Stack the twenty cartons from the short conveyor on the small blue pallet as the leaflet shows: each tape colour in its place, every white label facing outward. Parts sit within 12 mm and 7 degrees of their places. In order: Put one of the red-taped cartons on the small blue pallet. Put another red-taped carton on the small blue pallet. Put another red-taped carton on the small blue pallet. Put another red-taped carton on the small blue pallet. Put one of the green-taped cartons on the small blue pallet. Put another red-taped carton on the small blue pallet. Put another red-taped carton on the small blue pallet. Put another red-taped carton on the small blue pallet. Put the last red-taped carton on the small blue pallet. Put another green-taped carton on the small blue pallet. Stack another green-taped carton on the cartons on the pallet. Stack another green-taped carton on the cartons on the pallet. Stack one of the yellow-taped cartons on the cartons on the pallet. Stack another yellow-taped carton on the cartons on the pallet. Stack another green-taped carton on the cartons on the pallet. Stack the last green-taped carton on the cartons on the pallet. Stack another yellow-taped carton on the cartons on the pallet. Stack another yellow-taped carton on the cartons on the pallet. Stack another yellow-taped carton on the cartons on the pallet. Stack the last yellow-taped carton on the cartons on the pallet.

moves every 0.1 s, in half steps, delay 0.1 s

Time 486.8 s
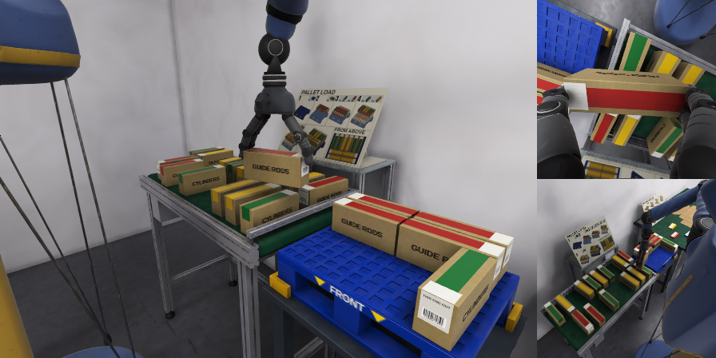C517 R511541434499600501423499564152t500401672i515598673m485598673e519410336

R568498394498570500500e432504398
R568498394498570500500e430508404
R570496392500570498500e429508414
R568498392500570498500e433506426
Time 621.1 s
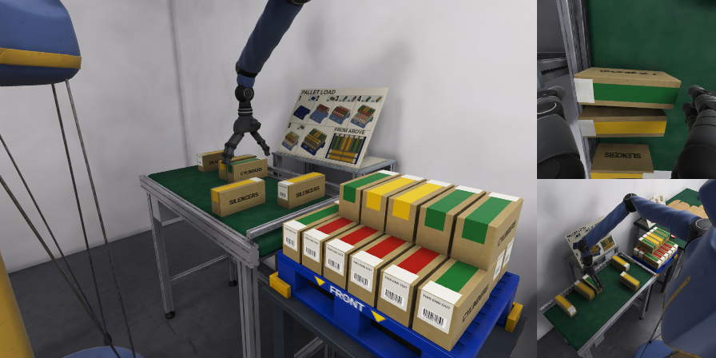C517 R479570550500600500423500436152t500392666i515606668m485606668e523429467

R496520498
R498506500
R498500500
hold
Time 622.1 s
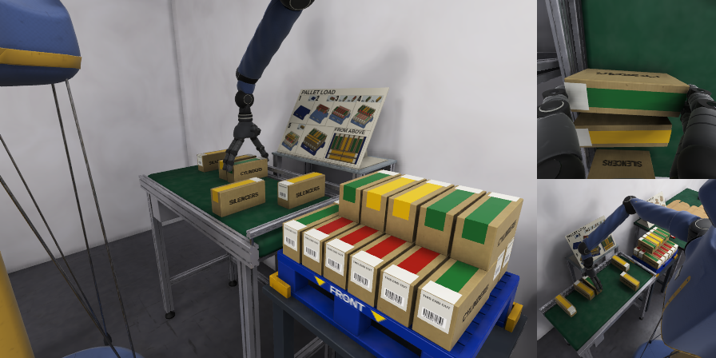C517 R479573549500600500423500436152t500399672i515601673m485601673e522431467

Rt500523509i500480508m500480508
Rt500532510i500469511m500469511
Rm500471510
R498498500i500472509
R498490500500500498500
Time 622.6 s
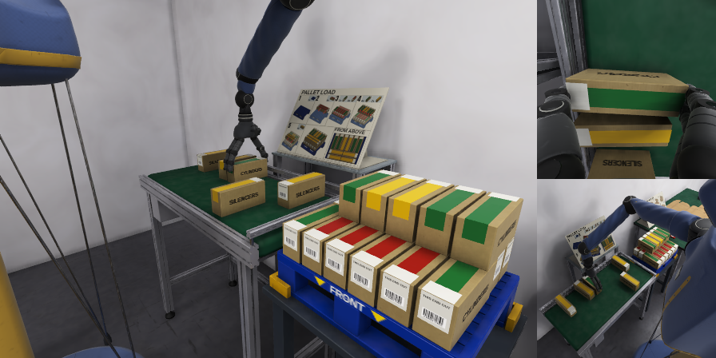C517 R479573550500600500423500436152t500404673i515598674m485597674e522431467

R498478498e502486502
R496448498e508470496
R498416498e513458487
R498384498e515444485
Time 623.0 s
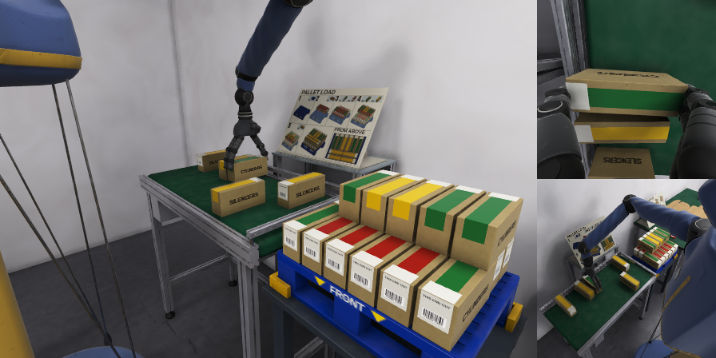C517 R479567550500600500423500436152t500403673i515597674m485597674e524426466

R502374494e517440479
R511382477e522440463
R525408452
R543438423
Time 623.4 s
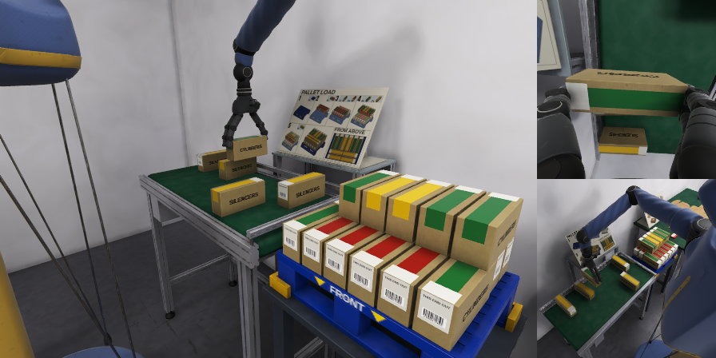C517 R481543546501600501423501436152t500403673i515597674m485597674e529413457

R556462400
R563476388
R565480384e527488374
R567482380e522484364
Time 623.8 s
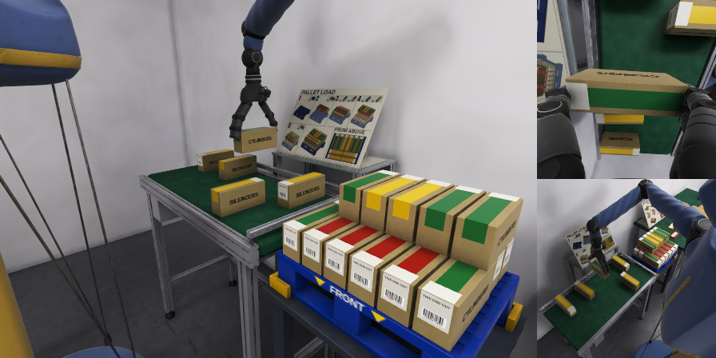C517 R493536526500600501423501436152t500403673i515596674m485597674e536410431

R565482382
R567482380
R565482384
R567482382
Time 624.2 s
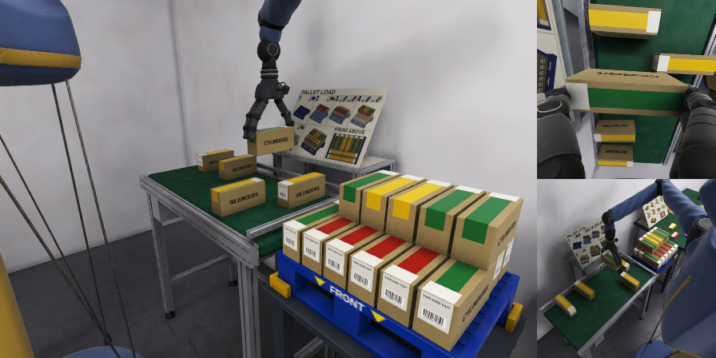C517 R508533501500600501423501436152t500403673i515596674m485597674e539408401

R565482382
R565482382
R567482382
R565482382
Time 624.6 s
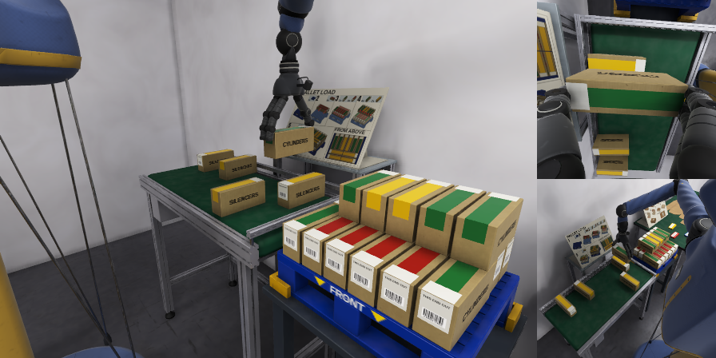C517 R523531476500600501423501436152t500403673i515596674m485597674e534408372

R565482382
R565482382
R567482382e451506393
R565484386e450512403
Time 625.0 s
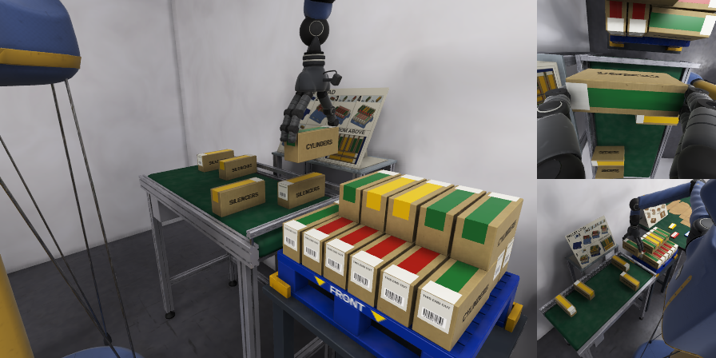C517 R538528451500600501423501436152t500403673i515596674m485597674e525408346

R562486390e453510413
R549492411e464508440
R534500434
R518504467
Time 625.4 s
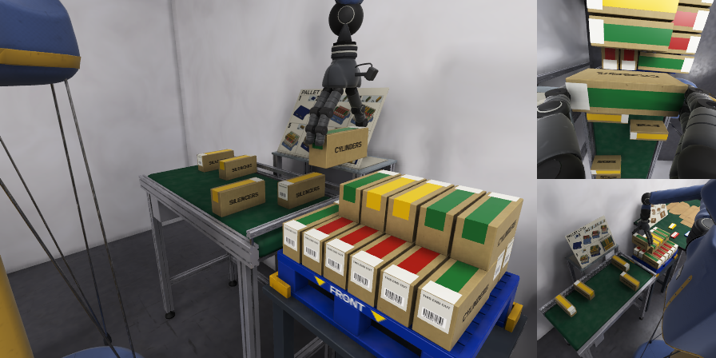C517 R550527430500600501423500436152t500403673i515596674m485597674e517411331

R507506488
R500502498
R498498500
hold
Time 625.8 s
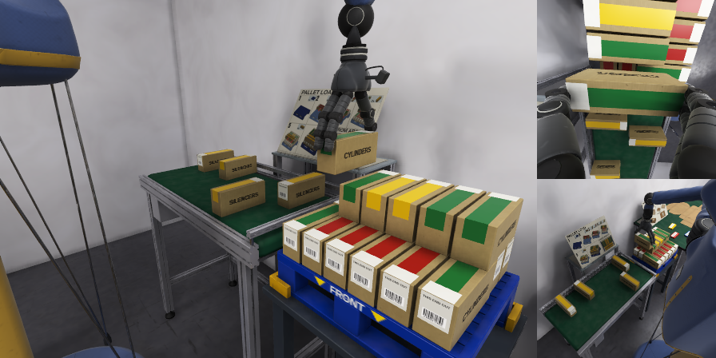C517 R553529427500600500423500436152t500403673i515596674m485597674e516410331

hold
hold
R496504498
R496516498
R498536498
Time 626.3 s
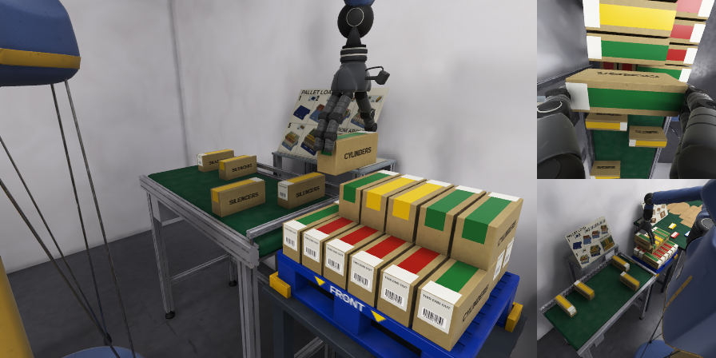C517 R553530427501600500423500436152t500403673i515596674m485597674e517410331

R500554498
R502564498500502500500
R500566494
R502554494
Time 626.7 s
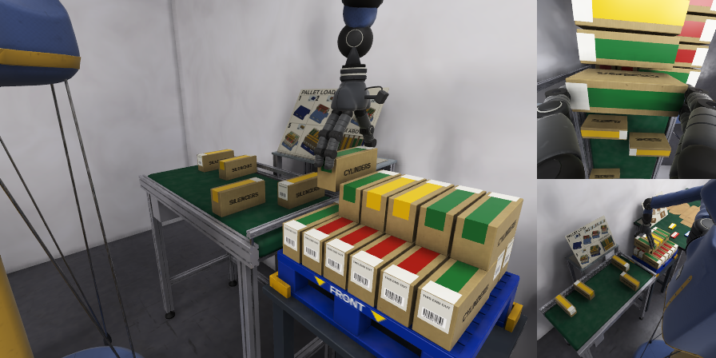C517 R553543427500600500423500436152t500403673i515596674m485597674e520409337

R502540492
R500524494
R500516494e502510508
R500506496e502506504
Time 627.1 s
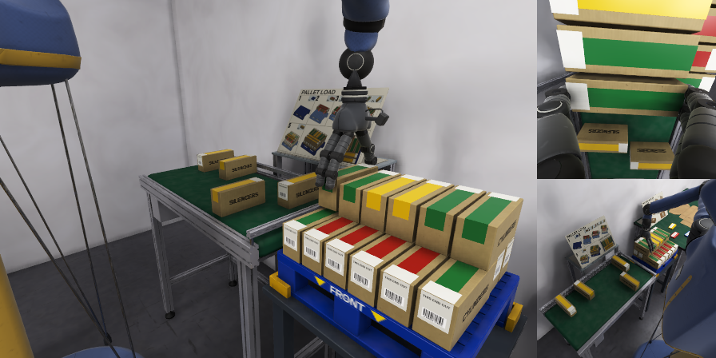C517 R554552426500600499423500436152t500403673i515596674m485597674e521410339

R498500500e502500504
R496498498e502498504
Re502502504
hold
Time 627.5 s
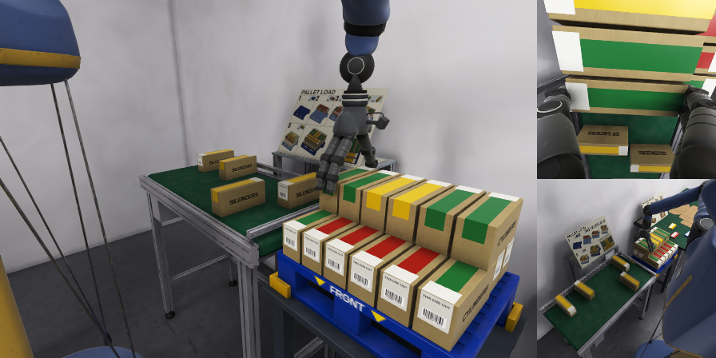C517 R554553426500600500423500436152t500403673i515596674m485596674e521410339

hold
Rt500523508i500481507m500481507
Rt500508503i500494503m500494503
Rt500499500i500501500m500501500
R496496500t500499499i500502499m500502499
R496494500t500498499i500502498m500502498
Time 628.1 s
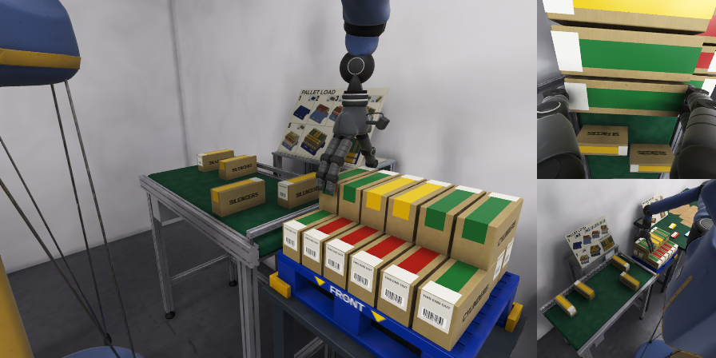C517 R554553426500600500423500436152t500400671i515599673m485599673e521410339

R496492498t500498498i500503497m500503497
R496484498t500493494i500507494m500507494
R496476498t500492494i500508494m500508494
R498460500t500494496i500504498m500504498
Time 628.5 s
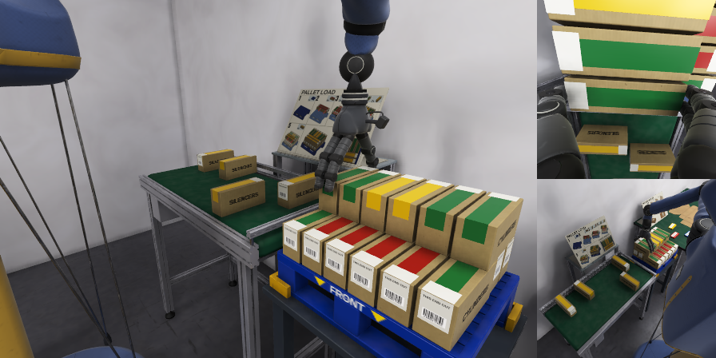C517 R554551426500600500423500436152t500395668i515603669m485603669e520410337

R496444504t500498500
R487438519t500501501
R474442536
R460458563
